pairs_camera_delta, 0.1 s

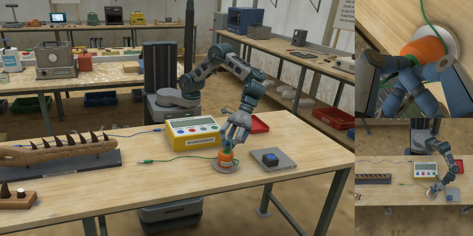R 223 120 1108, -41 91 -2, 91 40 13, 0, tips 0 -20 156, 3 0 149, 0 -14 136, -14 0 154. Base. Camera 695, 1 -90 -44

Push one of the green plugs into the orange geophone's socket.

position x=+1 y=-7 z=-4 rotation rx=-0.2 ry=-0.1 rz=+0.0 grip=+32 thumb thumb_x=+0 thumb_y=-14 thumb_z=+2 index index_x=+31 index_y=+0 index_z=+8 middle middle_x=+0 middle_y=+43 middle_z=+21 ring ring_x=-20 ring_y=+0 ring_z=+4
